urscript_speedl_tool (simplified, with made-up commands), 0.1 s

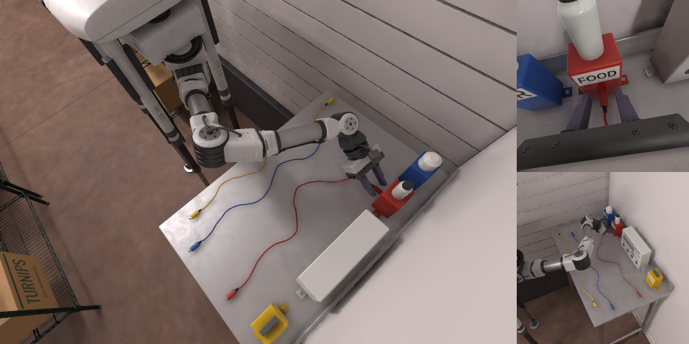R 284 752 284, 49 63 -60, -76 -3 -64, 40. Base. Camera 803, -9 90 42, 100 10 0

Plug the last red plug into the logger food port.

speedl(in_tool([0.016, 0.018, -0.044, 0.00, 0.00, 0.00]), a=5)
rq_move(163)
set_base([0.000, 0.000, 0.00])
